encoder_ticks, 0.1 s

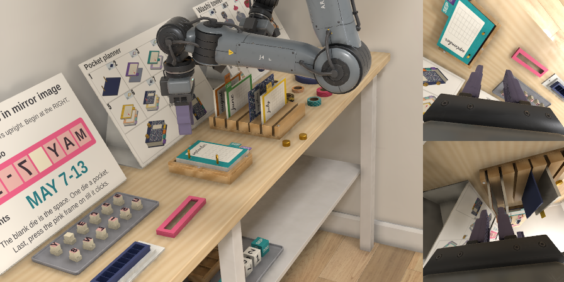R joints 50 61 -92 96 -31 14 32, 398 -207 142, 6 68 -73, -100 9 0, 20. L joints -20 1 3 122 10 -102 13, 309 281 160, 0 0 -100, -43 90 0, 42. Torso joints 690. Base. Camera -454 1442 770, 47 -77 -43, -87 -48 -9
2617,2737,1003,3143,1697,2212,2410,20,1816,2055,2088,3439,2156,888,2198,42,690,0,0,2048

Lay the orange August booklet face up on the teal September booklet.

2614,2678,994,3086,1690,2221,2385,20,1815,2055,2088,3440,2156,887,2197,42,690,0,0,2048
